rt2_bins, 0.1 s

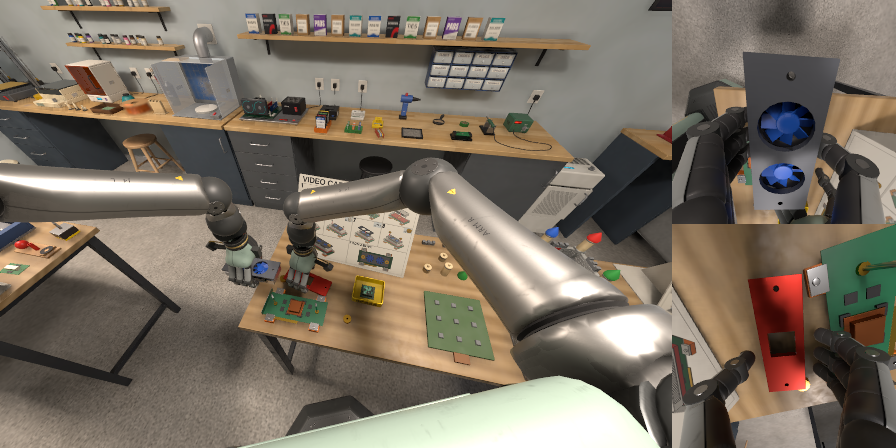R 542 17 44, 1 5 -100, -83 55 2, 68, tips 0 -43 145, 23 42 147, 0 42 147, -23 42 147. L 544 171 114, 4 -1 -100, 93 -37 4, 50, tips 0 35 144, 23 -33 147, 0 -33 147, -23 -33 147. Base. Head -10 46. Camera 136 -13 709, 68 -12 -72, -17 -98 0

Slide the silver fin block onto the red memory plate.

0 128 128 128 128 127 128 114 128 128 128 128 128 128 128 128 128 128 128 128 128 128 128 128 128 128 185 128 128 128 128 128 128 128 128 128 128 128 128 128 128 128 128 128
